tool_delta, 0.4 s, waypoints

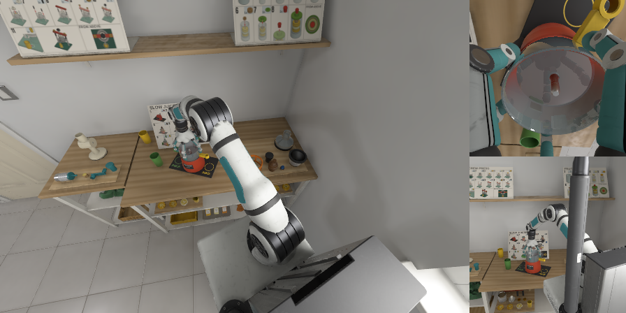R -275 731 645, 0 100 -1, -64 0 -77, 123, tips 0 -64 147, 72 -26 147, 46 63 147, -41 52 147, -55 -18 147. Base. Camera 1647, 0 78 62, 100 0 0

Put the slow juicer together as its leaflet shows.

R501500479500499500520t500489500i508500500m505506499r495510500l483495500 B500500500
